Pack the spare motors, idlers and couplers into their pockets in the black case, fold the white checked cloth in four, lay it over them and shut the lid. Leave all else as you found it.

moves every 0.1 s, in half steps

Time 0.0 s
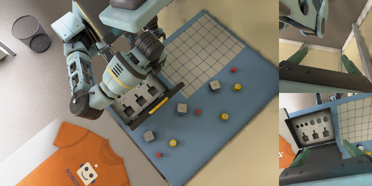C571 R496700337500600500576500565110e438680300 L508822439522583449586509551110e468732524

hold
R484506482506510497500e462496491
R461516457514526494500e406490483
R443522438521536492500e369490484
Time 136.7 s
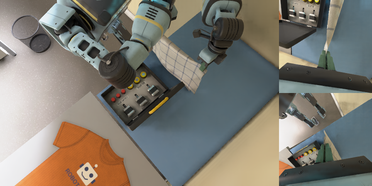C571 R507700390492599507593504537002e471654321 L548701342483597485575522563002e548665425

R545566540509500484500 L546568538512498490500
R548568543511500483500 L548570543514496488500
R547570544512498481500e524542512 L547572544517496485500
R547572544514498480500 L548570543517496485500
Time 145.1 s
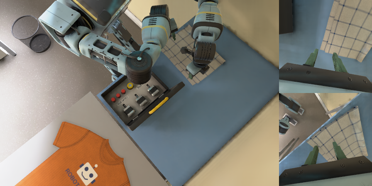C571 R520745404524597496594478527048e486676334 L549737354499600501578500563048e554681431

L573460514
L578474522499502499500
L569488526494502497500
L550496520
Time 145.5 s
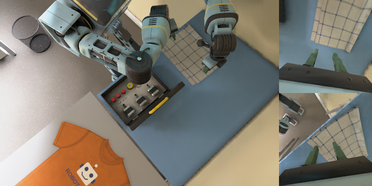C571 R521745404524597496594478527048e486676334 L565731358499600501578500562048e557677434

L526502511497500497500
L507506501499500499500
hold
hold
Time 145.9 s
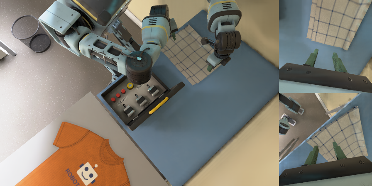C571 R521745404524597496594478527048e486676334 L568732359500600500578500562048e558678436

hold
B497498500
B488493501
B475485501
R493498502499500499500 B463478502
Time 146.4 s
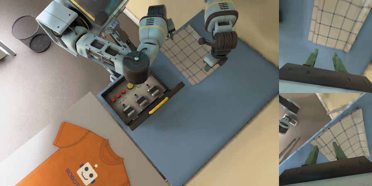C571 R516745405523597496594479527048e480676335 L563733360499600500578501563048e552678437

B455473502
B451471503
B452472503
R501500499 B457475502
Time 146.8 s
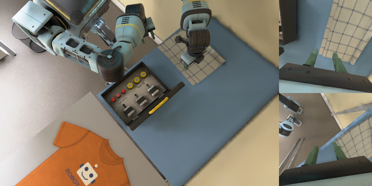C571 R490745408524597496593478528048e457676337 L539732363500600500578500563048e527678439

B465480501
B476486501
B489493501
hold
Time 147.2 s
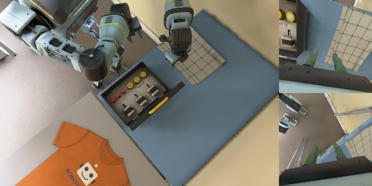C571 R477745409525597496593478528048e444676338 L525731365500600500577500563048e514678441

hold
hold
hold
hold
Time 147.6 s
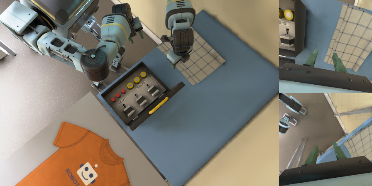C571 R478745408524597496593478528048e444676338 L527732364500600500577500563048e515678441

hold
hold
R501474499 L516498512502484504500
R506452497503504500500 L529498525500468508500
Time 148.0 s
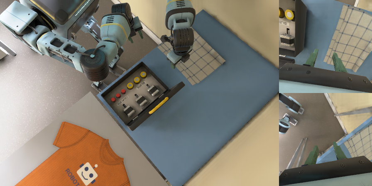C571 R478744409524597496593478528048e444675338 L527732365499600500576500564048e515678441

R524462487511516500500 L538504533500458511500
R542486476521528498500 L542512534500454511500
R550502467527534498500 L545514534503454511500
R554508466528536499500 L545512534503454511500
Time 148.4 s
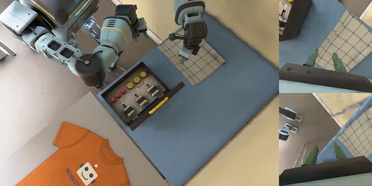C571 R486738404525597505596475507048e440677332 L536734373490600499547505588048e518680447

R556508464528538499500 L542512534500454511500
R557508466530538498500 L542512534500454511500
R557508466528536496500 L545512534502454513500
R557508463527536498500 L543512533502454513500
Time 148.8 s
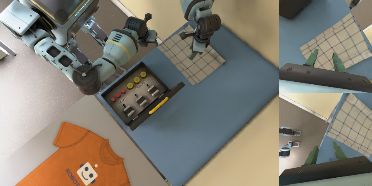C571 R498740396529594518594476474048e435684326 L546736380482598495513507599048e520682451

R560506463528538496500 L542512534502454510500
R563504463530538498500e486524489 L541514536502454510500
R565502460530536498500 L541514538500454511500
R567502458528536496500 L541512541500454511500
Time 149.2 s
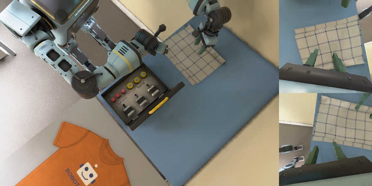C571 R510741389536589528583483447048e432690324 L554739387477597490481506598048e522684456

R568502457528536496500 L539512543502454510500
R568500457528536496500 L538514544500454508500
R560502463524532498500 L537514546500454508500
R546504472518524498500 L534512546500456508500
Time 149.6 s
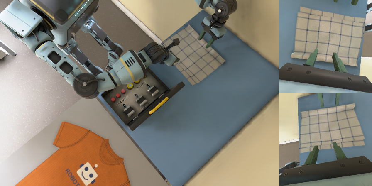C571 R525741379546582535565496424048e432696325 L563742397475595481447503585048e524687465

R525506485510514498500 L525510532500468506500
R510506495 L513508518500484503500
L504504507500494503500
hold
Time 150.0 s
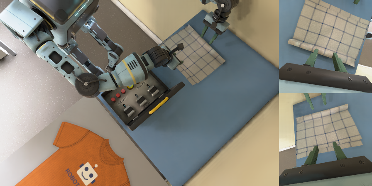C571 R530743377550579536558500419048e433698326 L567744403475594476431500572048e525688469

hold
hold
R500510500 L500510500
R501522499 L500520500501498499500
R504538498501498499500 L499536499
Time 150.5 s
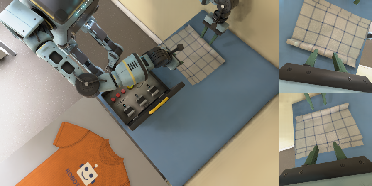C571 R530745377550579536558500419048e433699327 L567746403475594477431500572048e525689469

R506546500501496499500 L500548500500496500500
R504546501 L499548501
R503538500 L500536500
R501524499 L500524500
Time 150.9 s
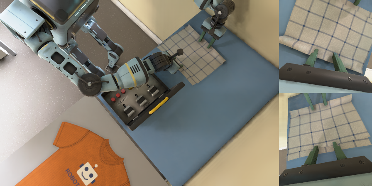C571 R531755377549579537560500420048e433704329 L567755403475594476429499571048e524693468

R500514500 L499514499
L497510500
L500510500500500500500
hold
hold
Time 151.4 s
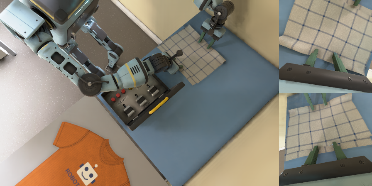C571 R531756377550578537560500420048e432705329 L567756403476594476429500571048e524694467

R500508500499500501493 L500510500500500500492
R500508500500500503490 L500510500500502500490
R500508500500500503490 L499510501500502500495
R501508499500500503490 L500510500500502500490
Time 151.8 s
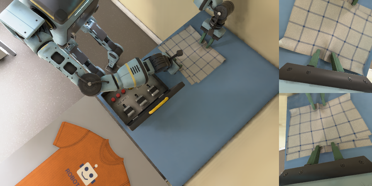C571 R531756377550578537560500420037e433705329 L567756403476594475430501571036e524694468

R501508499500502503490
R500508500500502503495 L500510500500500500494
hold
R499508499500500500493 L500510500500502500493
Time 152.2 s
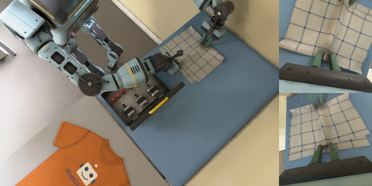C571 R531756377549579537559501419023e433705329 L567756403476594475430501571023e524694468

hold
R501508499500500503494 L500510500501500499494
hold
R500508500499498501496 L500510500501498501496
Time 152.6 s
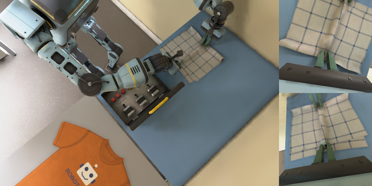C571 R531756377550578537559501420011e433705329 L567756403476594476430501572012e524694468

hold
R499508499499500501495
R499508499499500501500
L500508500500498500500
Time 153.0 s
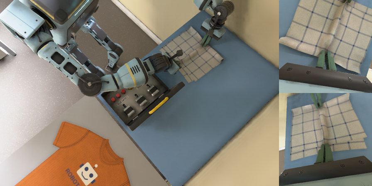C571 R531756377550578537560500420002e433705329 L567756403476594476430500571007e524694468

hold
hold
hold
R497490497 L499492499
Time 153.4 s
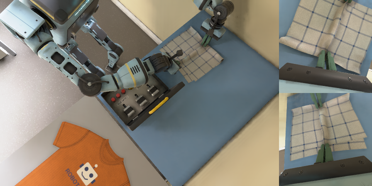C571 R531756377550578537560500420002e432705329 L567756403476594475429500571007e524694468

R493470496 L494472497
R490440496501498501500 L489444497500500500495
R483422495 L484422496
R479412494503500503500 L483412495
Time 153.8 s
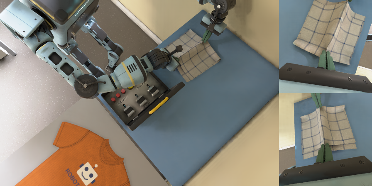C571 R528742376549579538560501420002e431699325 L564742402476594475429501571002e525689472

R477410492504500504500 L483408495
R479408494504498504500e492448479 L482408496
R479408494504498504500 L482406496
R479408494504498504500 L482406496500500500500
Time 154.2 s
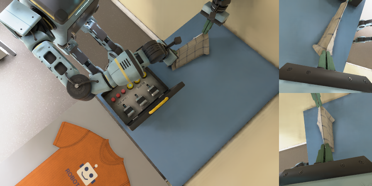C571 R524721374546579541561505421002e429689320 L560722401476594475429501571002e526680475

R477408492504498507500 L483408495
R479412491504498507500 L483412495e497450497
R481420493506498505500 L484420496e496452496
R486442495506498505500 L490442499e494472497
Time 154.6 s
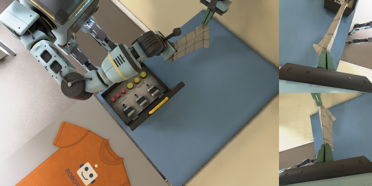C571 R520702373542579544561511422002e428680319 L556703400476594475429501571002e526670475

R491462495506498505500 L496464499499500499500
R497486497 L500486500
R499498499 L501498501501498499500
hold
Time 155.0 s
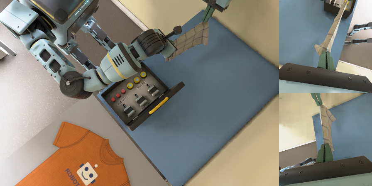C571 R519699372540579547562514423002e428677319 L556700400477594475429501570002e526668475

hold
hold
hold
hold
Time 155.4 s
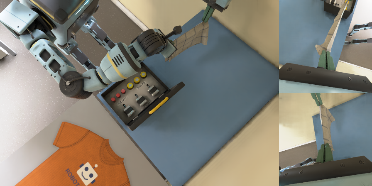C571 R519699372540579547562514423002e428677319 L555700400477594475429501570002e526668475

hold
hold
hold
hold
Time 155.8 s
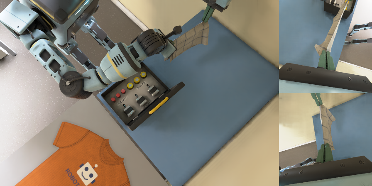C571 R519699372540579546562514423002e428677319 L555700400477594475429501570002e526668475

hold
hold
hold
hold
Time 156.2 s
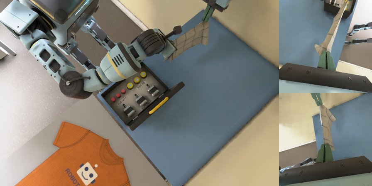C571 R519699372540579546562514423002e428677319 L555700400477594475429501570002e526668475

hold
hold
hold
hold
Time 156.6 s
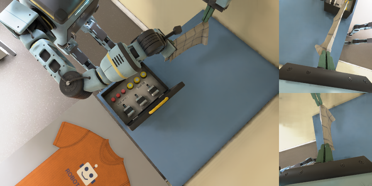C571 R519699372540579546562514423002e428677319 L555700400477594475429501570002e526668475

hold
hold
hold
hold
hold
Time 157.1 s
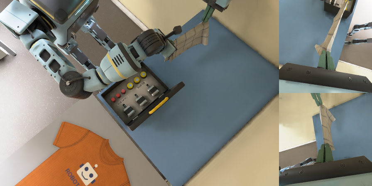C571 R519699372540579546562514423002e428677319 L555700400477594475429501570002e526668475

R486498495503500503500 L487500499
R467496491506498505500 L469498495
R439496483507498507500 L440496490
R414498477507496507500 L415496485499498499500
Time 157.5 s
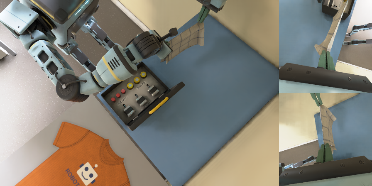C571 R512698371538578549562519423002e423678315 L548699399477594475429502570002e526668478

R399498473507496507500 L399496482499496499500
R395498472507496507500 L395498480500496500500
R395500472507494507500 L393502479
R395504472507494507500 L393504479500498500500e500494494
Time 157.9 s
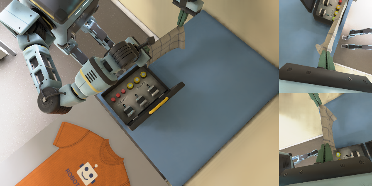C571 R490698365533577554563525426002e406681304 L525698394479594474427503569002e526669482

R395504472507496507500e407510467 L393504479500496500500e495488490
R393506473507496507500e403504474 L393502479500496500500
R393502473506496505500 L392500478
R393506473506496505500 L390506479500498500500
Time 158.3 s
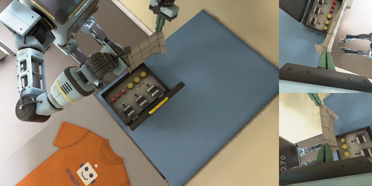C571 R470698359529576559564530429002e384683298 L504698390480594473426503567002e526666477

R395506472506496505500 L392504478
R395506472506494505500 L392504478500498500500
R396506473506494505500 L393504479500496500500
R400508475 L396508482
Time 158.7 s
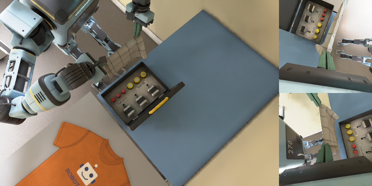C571 R444699353525574563565536433002e360684298 L477699385481594473424504565002e523663466

R416522481 L412522486500498500500
R437540488 L433540492
R466554492499498499500 L464556494499500499500e498516479
R490562493493500496500 L490564493
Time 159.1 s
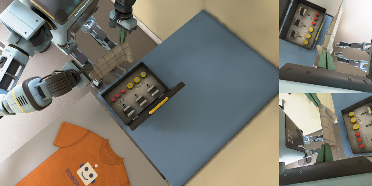C571 R430707350524573563566536433002e342682303 L463707382482594472424505565002e521664457

R511560483490502493500 L511562483497500500500
R525552468490502490500 L527554468497500500500
R542542449488502489500 L548544446497500497500
R558536433484504488500 L562540432
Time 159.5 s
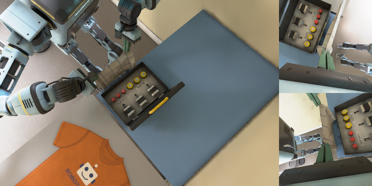C571 R435718343530576557567526430002e343684303 L468718375483594470424506565002e521671455

R563534427484504488500e535512489 L569538424497502497500e492522473
R564532426484504485500 L571536422494502497500
R563532427484504485500 L570536423
R560536430483504486500 L567540426497500497500
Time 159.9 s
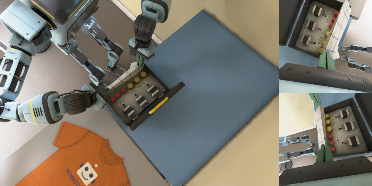C571 R449726328539579548567511427002e351688300 L483726359483593469425508565002e519677449

R558536433483506486500 L563540430496500496500
R553536438485506486500 L560540436496500496500
R548534443485504486500 L552538445496500496500
R541530451486504489500 L544534453
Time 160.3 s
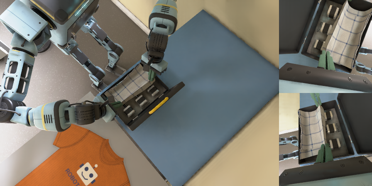C571 R461734314548579538565496424002e357692299 L495734345484593466425511565002e514682440

R531526461488504492500 L537528464497500497500
R526522470491502492500 L529524472497500497500
R518514478493502493500 L521518481
R510508487 L514512488
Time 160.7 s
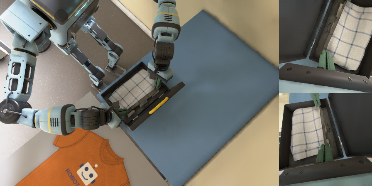C571 R467739308554578532564487424002e361695299 L501739338485592465426513566002e510685435

R504504493 L507508496
hold
L503504500
hold
R499500499499500499532 L503504500500500500532
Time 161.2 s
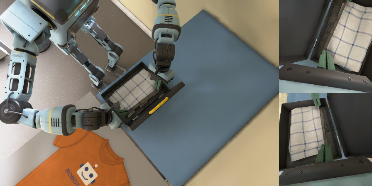C571 R467739307554578531563487424002e361695299 L502739337485592465425513565002e509686434

hold
hold
hold
hold
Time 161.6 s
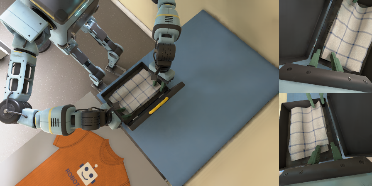C571 R467739307554578531563486424034e361695299 L502740337485592465425513565034e510686434

hold
R499496499 L499498501
R491484495 L502482507
R480472489 L506464514
R476466488 L508458515
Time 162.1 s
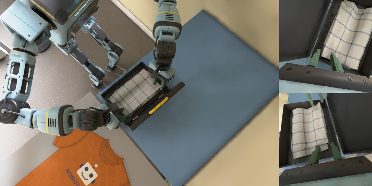C571 R465736306554578531563486424034e359694299 L503736339486592464425513565034e511684436

R477466487 L506462514
R486478492 L503476508
hold
hold
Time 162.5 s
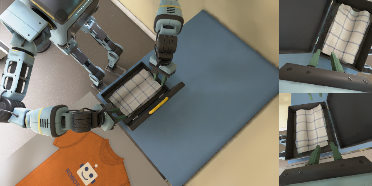C571 R462731304554578531563486424034e356691300 L504730341486592464425513565034e512681438

hold
hold
R503474500499500501500 L516490512
R506446500497502503500e514478494 L532482522
R521428501487504507500 L539478526
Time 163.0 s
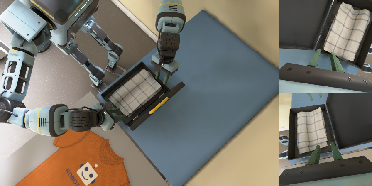C571 R462725304554579530563486424034e357689299 L507728343486592465425514565034e514680440

R535422500478506515500 L539480526
R545420499471508519500 L542478526
R548422499469510521505 L542480529501498499505
R548420499469510521500 L542480529
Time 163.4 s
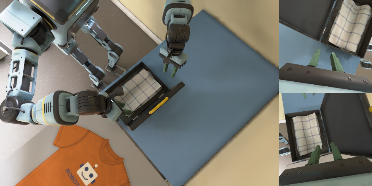C571 R470710304546588513561479424034e374683297 L515724348486592465425514565034e517678445

R548420499468510519497 L540480527500500500500
R547420500468508519500 L542480529500500500497
R547418500469508521500 L542480529
R548420501469510521500 L540480527
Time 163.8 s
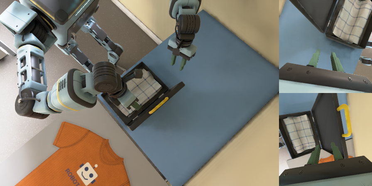C571 R482690304530594486560470426036e396670301 L525719355486593465425514565036e520676450

R551426501469510521500e586416548 L540480527499502501500
R555442503468510522500e585410561 L542480529
R560458504470512523500e586416575 L539482526
R565476504468512525500e592434589 L529488519
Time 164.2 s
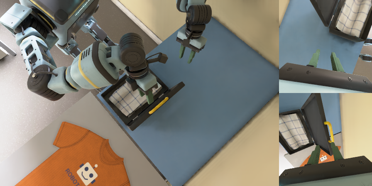C571 R494676304511592462560463429036e416652315 L534715361486592464426514565036e521675455

R564488502470512523500e596460596 L517494511
R544498503479510516500 L513498507
R523502502489504509500 L509498505
hold
